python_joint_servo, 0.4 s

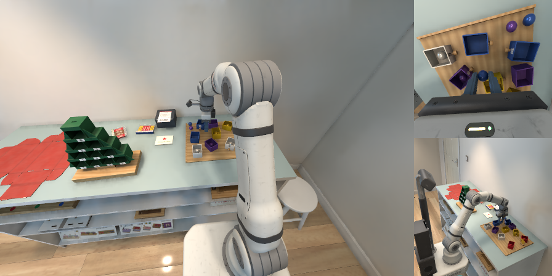R joints -9 26 94 0 61 -74, 600 88 89, -1 0 -100, 99 -12 -1, 24. Torso joints 408. Base. Camera 5 142 584, 72 -7 -69, -9 -100 0
arm.servo_j([-0.161, 0.451, 1.635, 0.004, 1.063, -1.287])
arm.gripper.move(0.024)
torso.move(0.408)
base.move(0.000, 0.000, 0.000)

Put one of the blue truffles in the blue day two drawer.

arm.servo_j([-0.279, 0.497, 1.605, 0.006, 1.047, -1.178])
arm.gripper.move(0.022)
